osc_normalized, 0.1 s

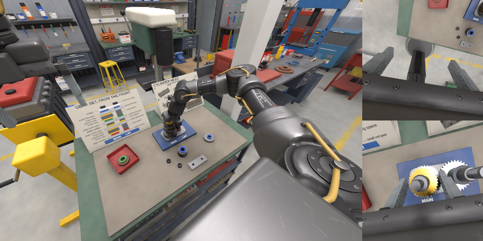R 654 -330 168, 50 -1 -87, -2 -100 0, 61. L 454 56 555, 0 0 -100, 0 -100 0, 110. Base. Head -35 43. Camera 118 -48 724, 60 -42 -68, -57 -82 0

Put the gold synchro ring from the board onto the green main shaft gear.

[-0.007, -0.002, 0.003, 0.000, 0.000, 0.000, -0.27, 0.000, 0.000, 0.000, 0.000, 0.000, 0.000, -1.00, 0.000, 0.000, 0.000, 0.000, 0.000]
